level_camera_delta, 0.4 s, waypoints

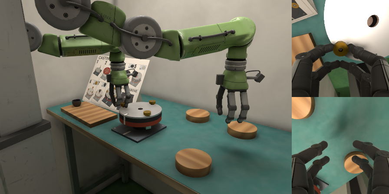R 268 266 629, 0 100 0, 3 0 -100, 49, tips 18 -33 147, 18 33 146, -18 33 147, -18 -32 147. L -116 298 840, 0 100 0, 51 0 -86, 23, tips 19 20 146, 18 -19 146, -18 -6 140, -18 5 140. Base. Camera 406, -1 30 95, 100 2 0

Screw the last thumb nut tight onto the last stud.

R500500499500500500501i500500500m500500500r500500500 L498500516500611500485t499475488i500535481m500520489r500481489 B500500500
